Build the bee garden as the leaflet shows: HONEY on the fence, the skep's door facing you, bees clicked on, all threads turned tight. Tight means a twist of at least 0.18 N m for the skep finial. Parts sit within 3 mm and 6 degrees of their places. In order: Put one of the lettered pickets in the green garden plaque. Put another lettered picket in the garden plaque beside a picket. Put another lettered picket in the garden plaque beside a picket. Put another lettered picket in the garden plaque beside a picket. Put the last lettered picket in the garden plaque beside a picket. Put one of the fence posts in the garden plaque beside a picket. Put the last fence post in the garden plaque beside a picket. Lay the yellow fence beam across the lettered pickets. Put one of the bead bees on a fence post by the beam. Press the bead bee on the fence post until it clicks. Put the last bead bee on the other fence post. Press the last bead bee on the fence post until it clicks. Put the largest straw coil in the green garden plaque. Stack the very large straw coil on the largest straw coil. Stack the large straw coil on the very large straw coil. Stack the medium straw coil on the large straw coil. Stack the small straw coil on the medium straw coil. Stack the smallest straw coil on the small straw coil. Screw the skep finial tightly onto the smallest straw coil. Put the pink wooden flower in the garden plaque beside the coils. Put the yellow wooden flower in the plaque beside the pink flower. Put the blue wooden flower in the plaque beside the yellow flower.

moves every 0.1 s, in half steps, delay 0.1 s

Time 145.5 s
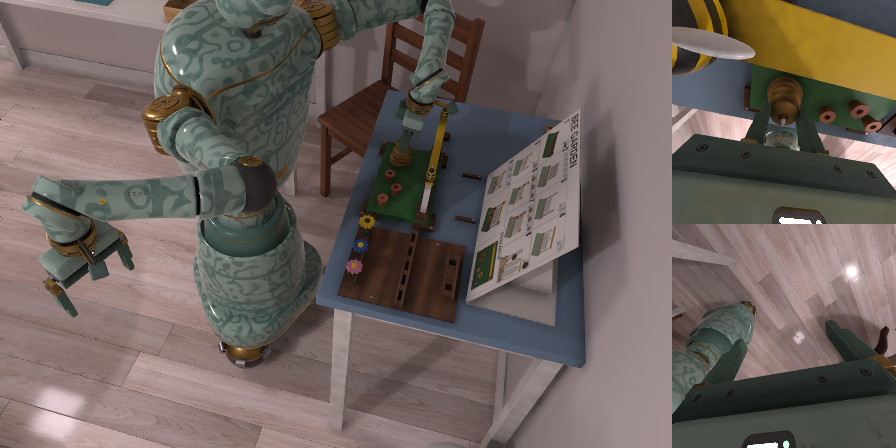C549 R402704387501600500440500420110e467666415 L549742528484599505474501403036e566676596

L499502502
hold
hold
L500500500500500500518
hold
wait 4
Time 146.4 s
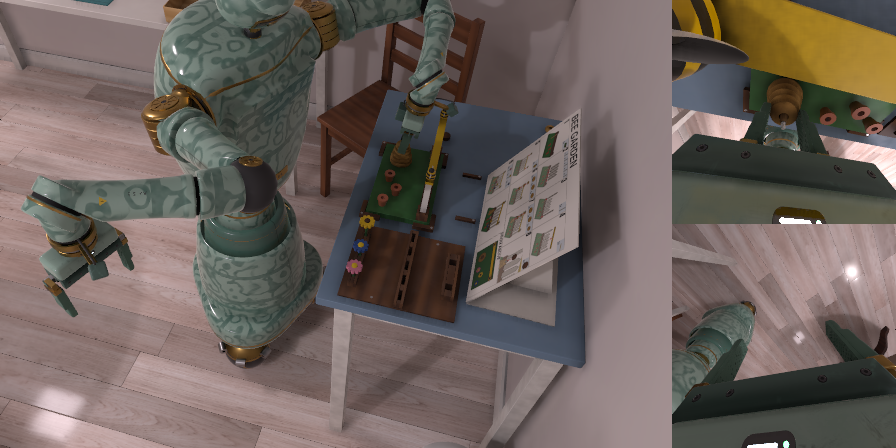C549 R402704387501600500440500420110e467666415 L549743528484599505474500403051e566676596

L499492502500502500500
L499478502
L505458507500506500500
L514438515499516497500
L528438527498532496500
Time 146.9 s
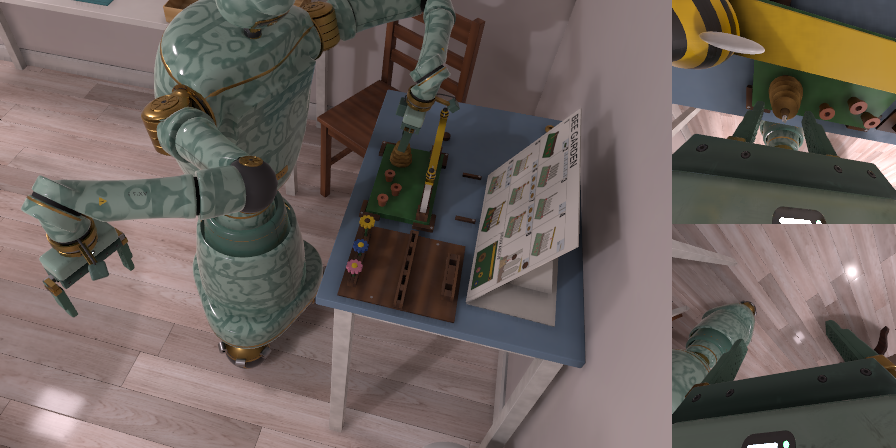C549 R402704387501600500440500420110e467666415 L549738529484599505471500404054e566674597

L544452541498548495500
L555464549498558495500
L559470554497566494500
L562470558494568494500
L563470559494568494500
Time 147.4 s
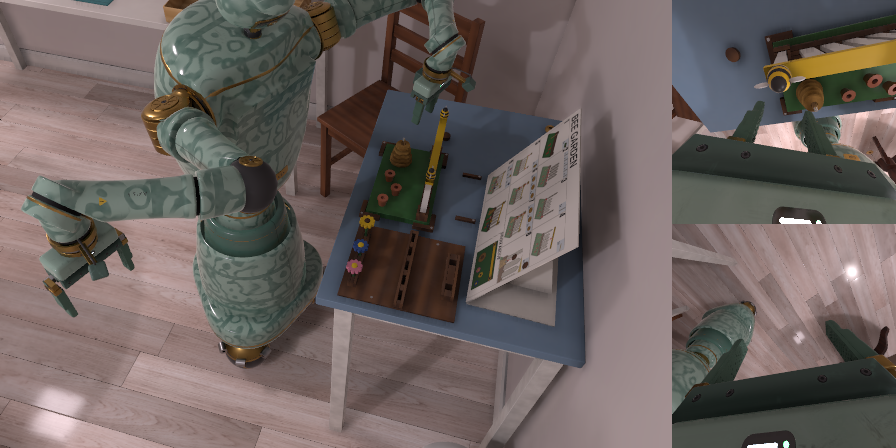C549 R402704387501600500440500420110e467666415 L562725540492599507431499427054e561673608

L561472555494568494503
L559472554496566495500
L553476548496558495500
L542480540495548497500
L532484529497536498500
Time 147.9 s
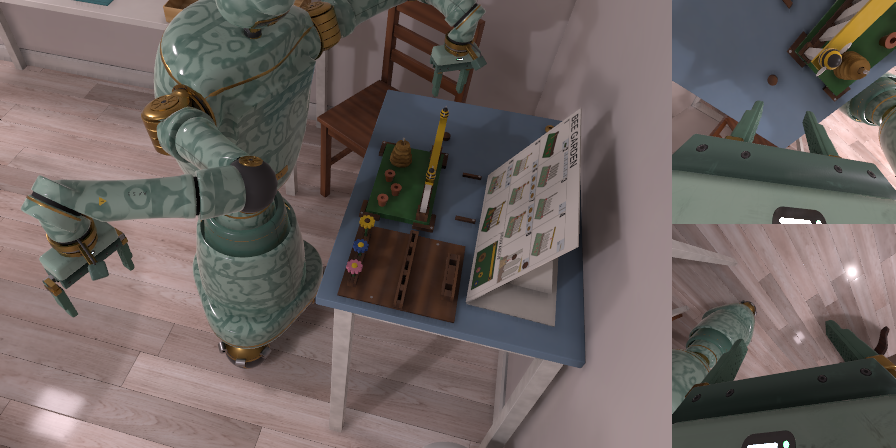C549 R402704387501600500440500420110e467666415 L578718554499600502402499481057e554677619

L520490518498522499500
L510496510500512500500
hold
hold
hold
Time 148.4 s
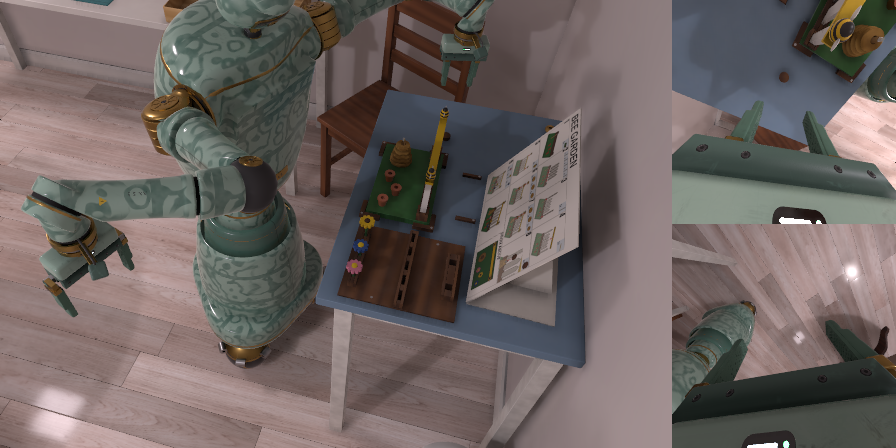C549 R402704387501600500440500420110e467666415 L583715559499600500400499501057e553678621

B499503495
B496511481
B492520464
L500498504 B489527452
B489529448
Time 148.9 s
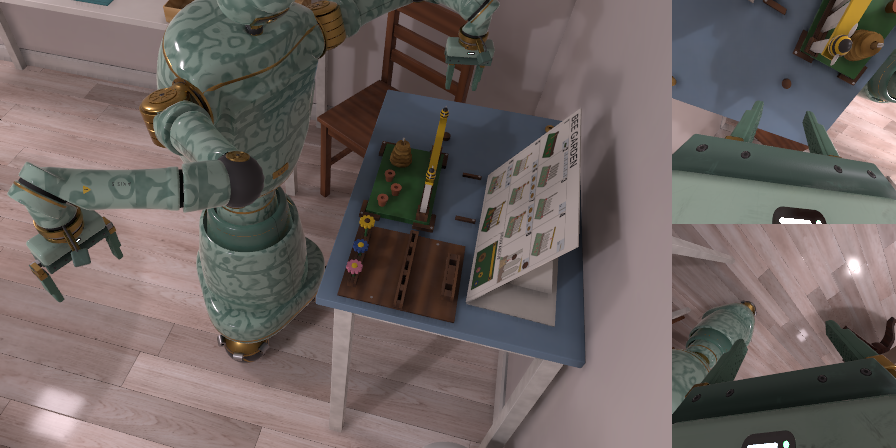C549 R393704397501600500434500425110e461666418 L586715553499600501400499509057e559678619

B491525454
B493517468
B497508486
hold
hold
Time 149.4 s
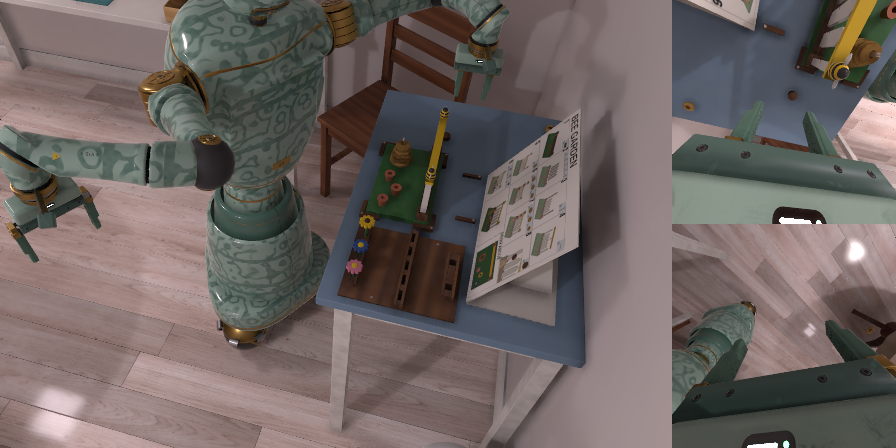C549 R379704413501600499426500433110e448666427 L590715546499600501402499520057e573678613

hold
hold
hold
hold
L513504505503506499500
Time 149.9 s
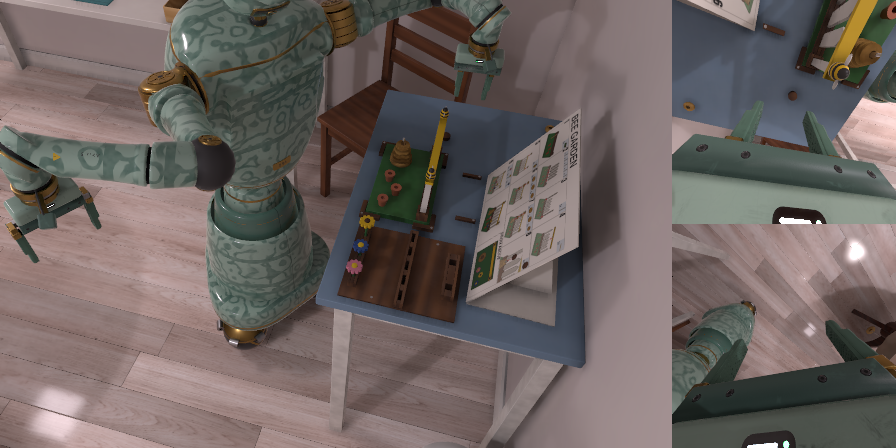C549 R379704413501600499426500433110e448666427 L590715546499600501402499520057e573678613

L531508511503512499500
L556516518505520498500
L579522526509530496500
L595526531510536494500
L603528533510538494500
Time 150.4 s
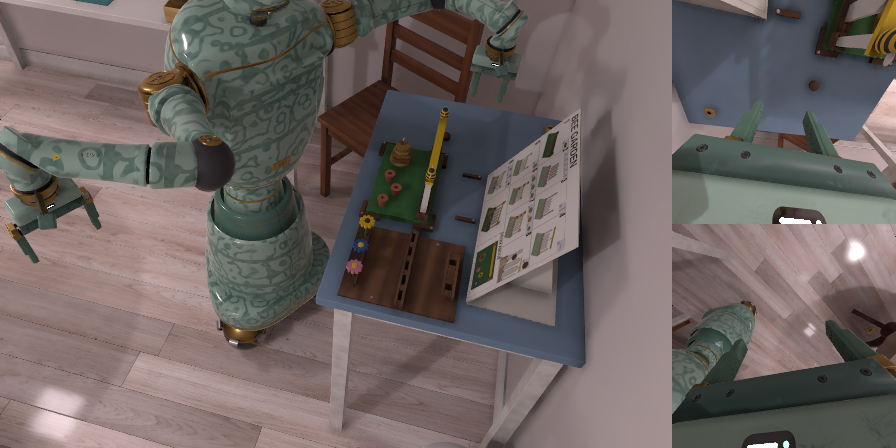C549 R379704413501600499426500433110e448666427 L605719550501600506408499539057e574679611

L607530535511540493500
L607530535510542490500
L608528533509540489500
L608528533510540487500
L609528531510540487500
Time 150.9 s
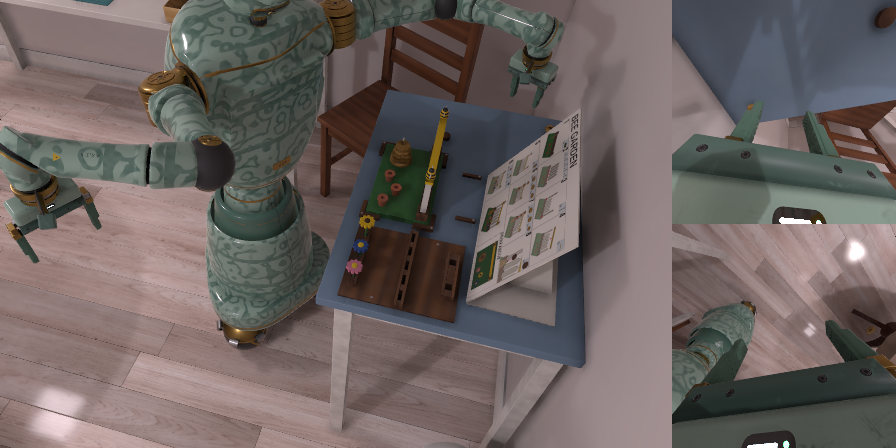C549 R379704413501600499426500433110e448666427 L634728559511599513429499570057e577682604

L609530531508540486500e513510457
L599536528505538487500e511510456
L585542525505532487500
L558550515504522489500
L531552506502512492500
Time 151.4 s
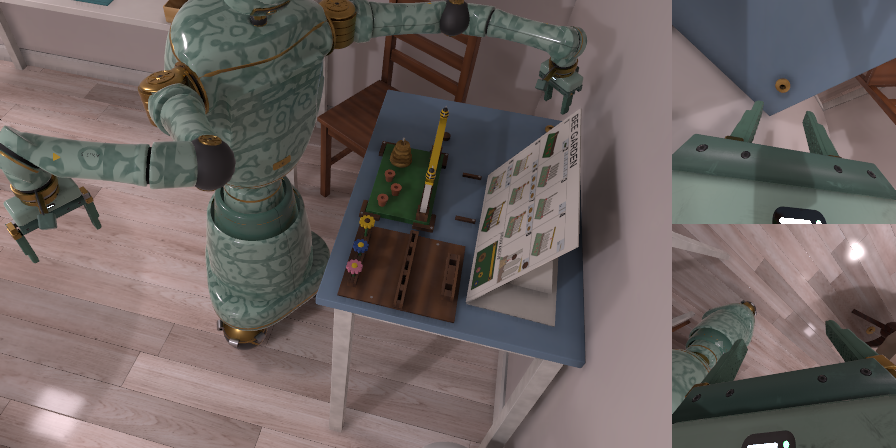C549 R379704413501600499426500433110e448666427 L660739567524596513455499589057e581686590

L514540503
L504526500
hold
L500502500
hold
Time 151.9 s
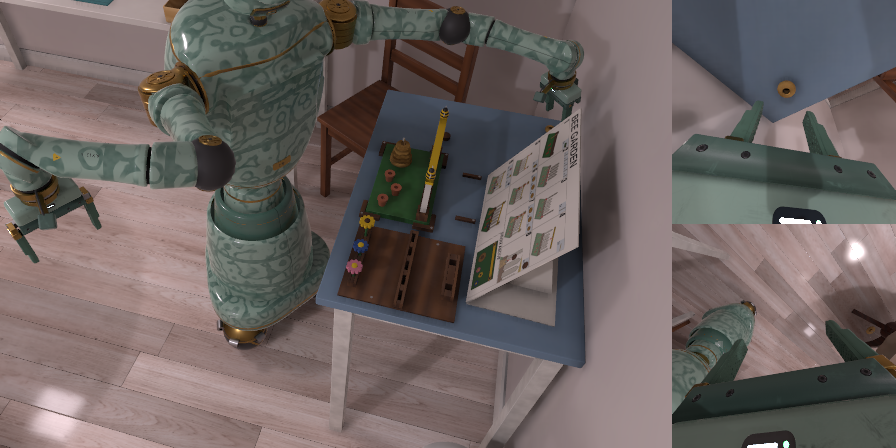C549 R379704413501600499426500433110e448666427 L663747567526596513458500591057e581690587

hold
L500504500
L498514499
L496526500
L496536500
L497540501
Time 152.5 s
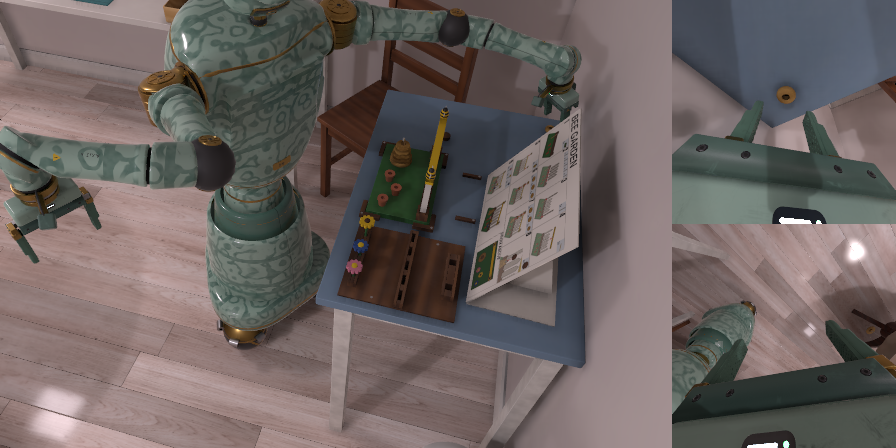C549 R379704413501600499426500433110e448666427 L663751567527596513458500591057e581691587

L500538500
L500526500
L498514499500502500483
L499506502
L499502502
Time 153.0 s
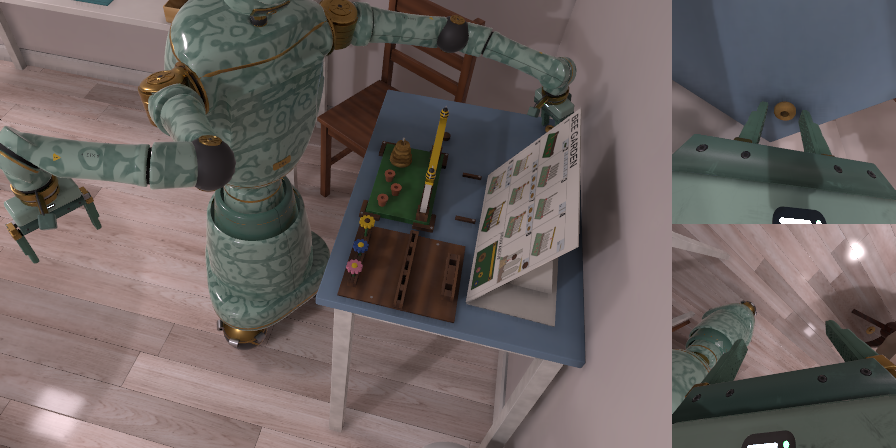C549 R379704413501600499426500433110e448666427 L662759567527596512459500591040e581695585

hold
L499500502500500500461
hold
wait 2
L500496500
L498482499500498500500
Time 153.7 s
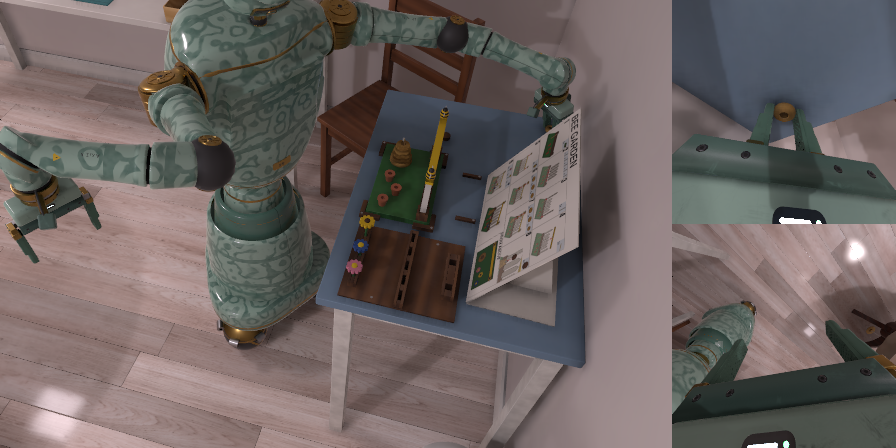C549 R379704413501600499426500433110e448666427 L662759567527596512459500591028e581695585

L490464497
L471442490500494500500
L447424484500488500500
L421428476499482502500e487462564
L403440468499478502500
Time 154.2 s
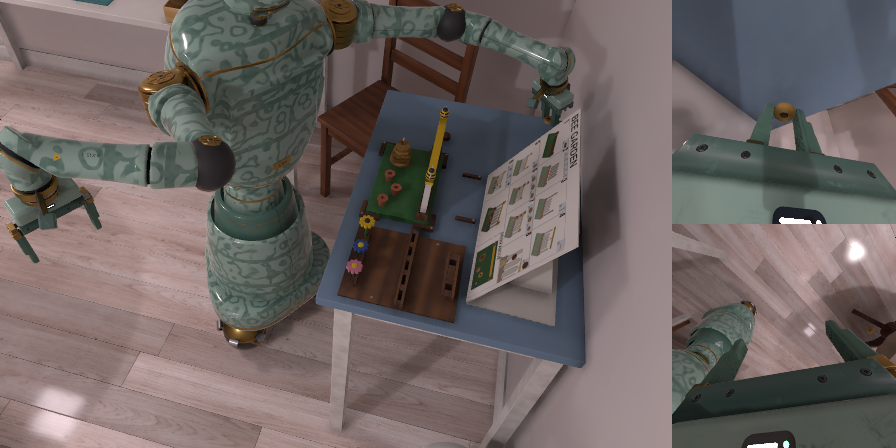C549 R379704413501600499426500433110e448666427 L656747565527595514454500589028e580690595

L396446464501478503500
L394446463500478504500
L393446465500476504500
L393446465501476503500
L394446463501476503500
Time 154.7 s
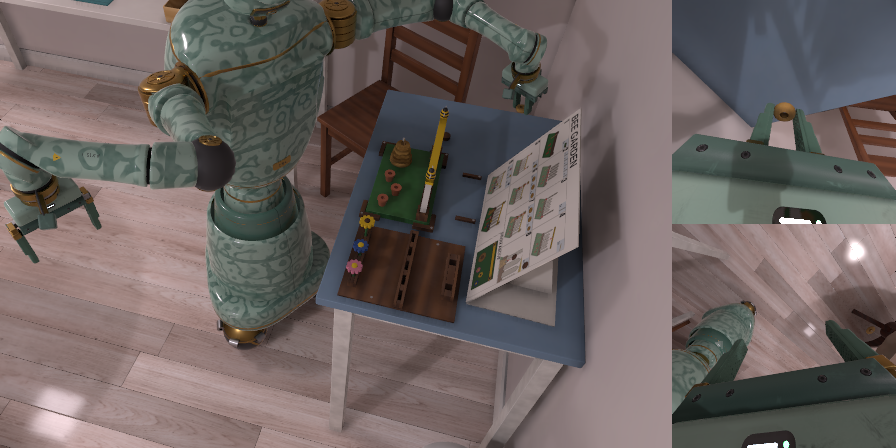C549 R379704413500600499426500433110e448666427 L628732556524595519437501578028e576684606

L394446463500476504500
L396446464500476504500
L394446463501476503500e508454474
Re500500500 L393448462502476504500e502432469
L392452464502476504500e496418466
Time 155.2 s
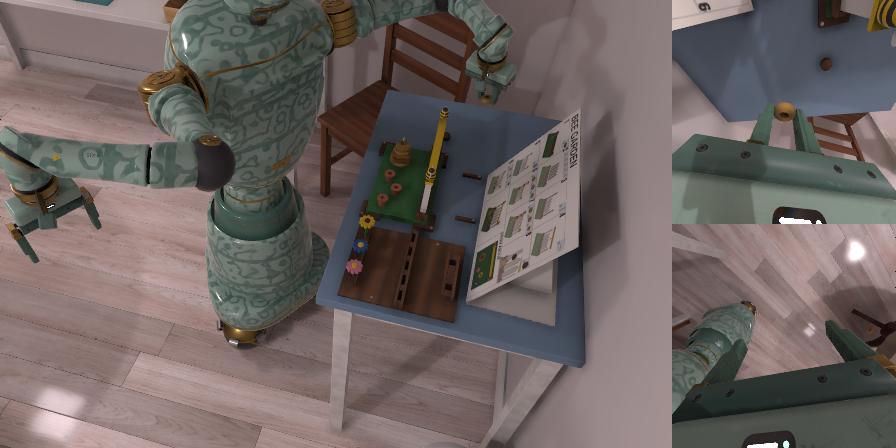C549 R379704413500600499426500433110e448666427 L600717546519595523421501562028e577676603

L387464464501474503500e492418461
L384480462499472502500
L386504461501474503500
L390530463501476503500
L400554466499478502500
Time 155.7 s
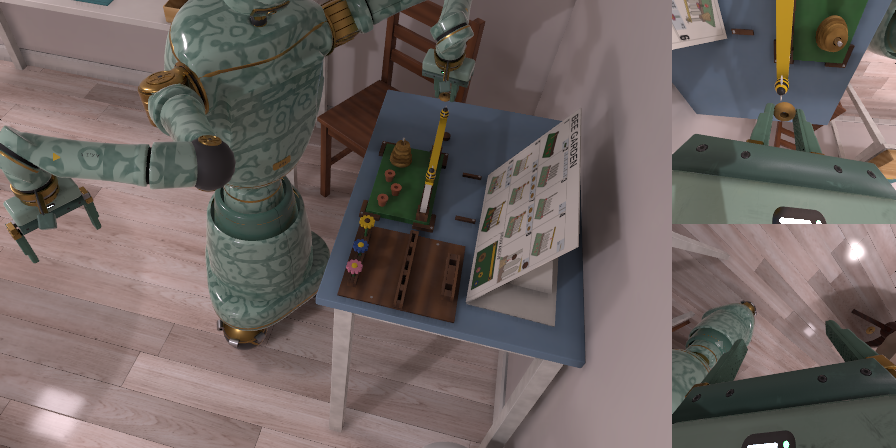C549 R379704413501600499426500433110e448666427 L569710536513595528409500542028e576657591

L416570471499482502500
L440574480498486503500
L463568488498492503500
L482550495
L492530498
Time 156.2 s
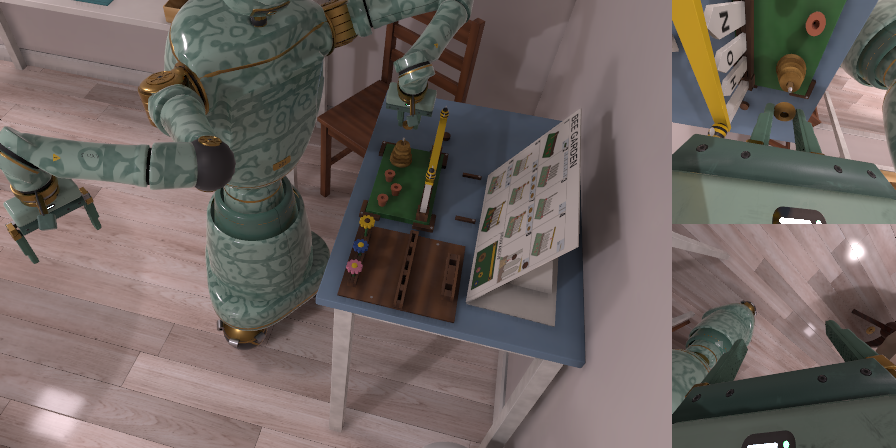C549 R379704413501600499426500433110e448666427 L550728529508595530404499528028e578659576

L496514500
hold
L500500500
hold
hold
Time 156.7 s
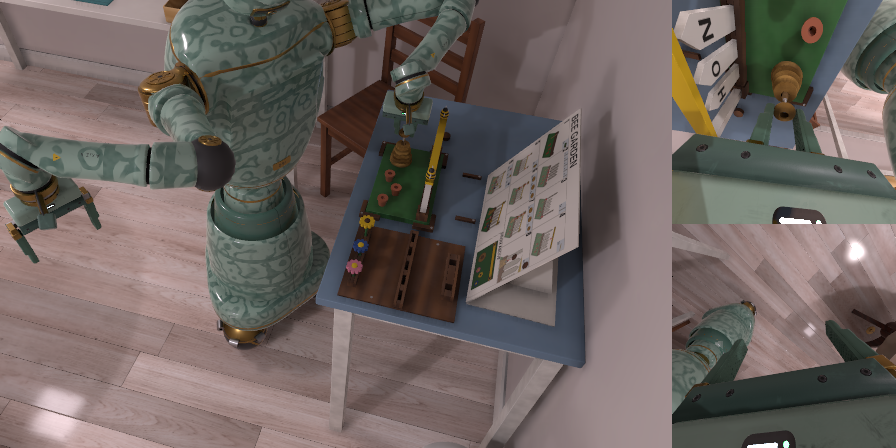C549 R379704413501600499426500433110e448666427 L549732529507595530404499527028e579662574

hold
L500502500
L500506500
L500512500
L499514502
L499514502
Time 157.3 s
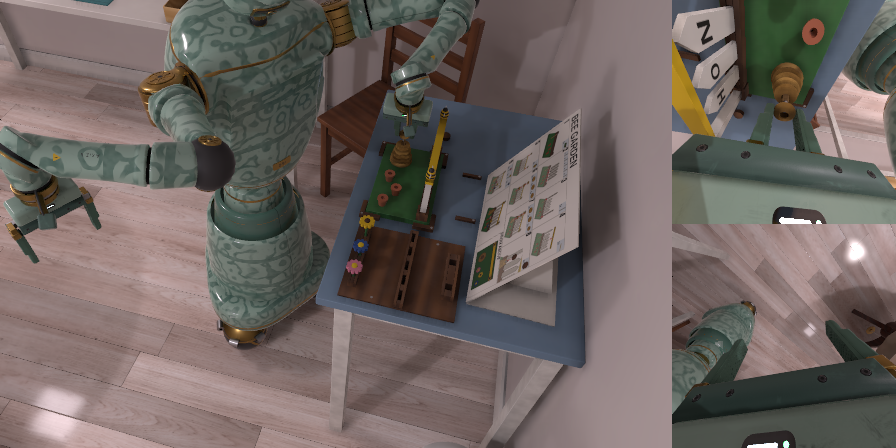C549 R379704413501600499426500433110e448666427 L549734529507595530404499527028e579663574

L500514500
L500514500
L499514502
L499514502
L499512502
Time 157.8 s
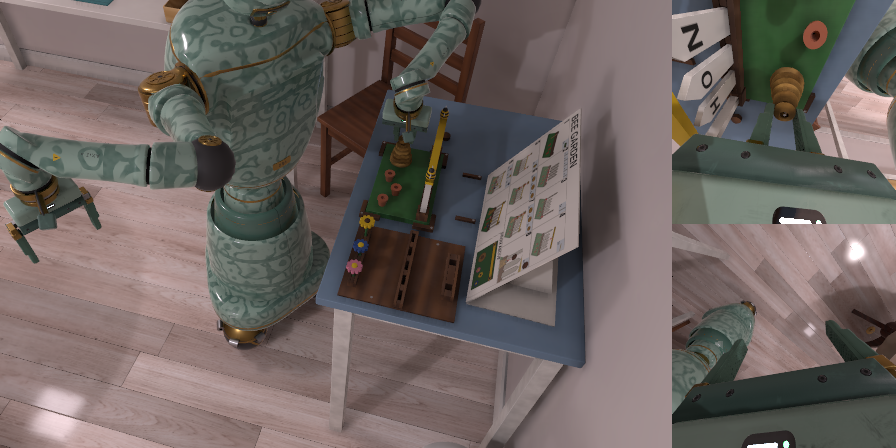C549 R379704413501600499426500433110e448666427 L549738529508595530404499527028e580665573

L500506500
L500502500
hold
hold
L499500502500498500518
hold
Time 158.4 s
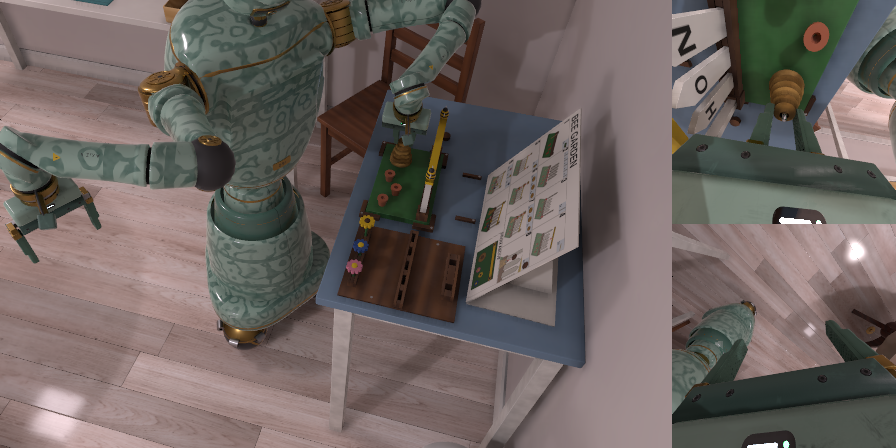C549 R379704413501600499426500433110e448666427 L549740529508595530404499527028e580667573

hold
L500500500
L500498500
L499484502
L501464503
L509436508497494501500
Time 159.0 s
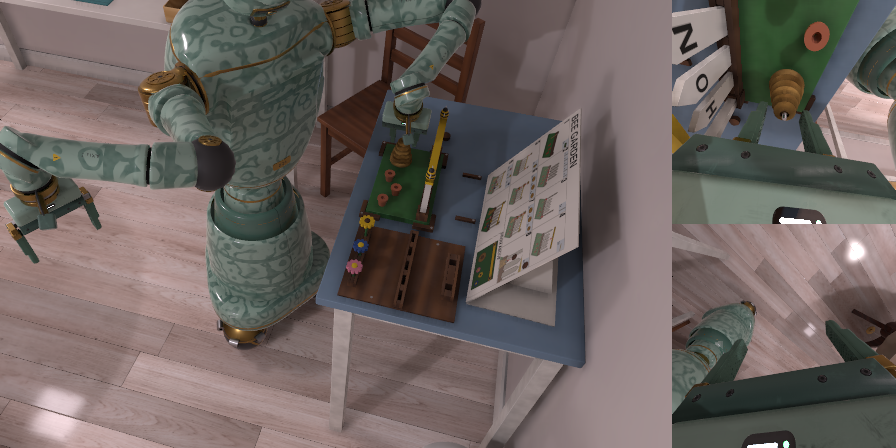C549 R379704413501600499426500433110e448666427 L549739529507595530404499526046e580666573

L517412514496486500503
L529402526493478501500
L540406534490468501500
L550428542488462500500
L559456547487458499500
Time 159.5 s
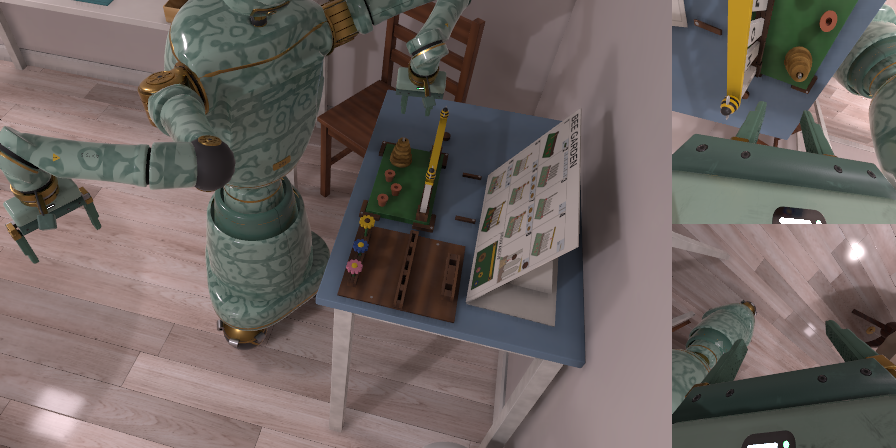C549 R379704413501600499426500433110e448666427 L556716534502597524401499510049e576656590

L564500550487454499500
L567538552486452497503
L567564552487452495500
L564580550487454495500
L557588546488458493500
